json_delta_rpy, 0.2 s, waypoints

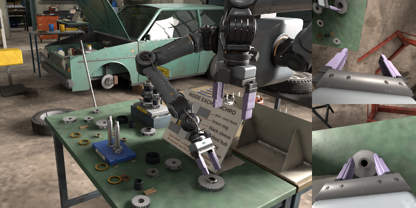R 315 114 72, -5 64 -77, 100 7 0, 58. L 500 343 446, 0 0 -100, 0 100 0, 94. Base. Camera 1099 861 732, -53 -78 -34, -83 56 1

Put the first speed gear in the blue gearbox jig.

{"right": {"position": {"x": -6.5, "y": 4.8, "z": -6.0}, "rotation": {"roll": 0.0, "pitch": 0.0, "yaw": 4.5}}, "left": {"position": {"x": -0.3, "y": -0.2, "z": -0.7}}, "base": {"forward": 0.1, "left": -0.2, "turn_left": 0.0}}
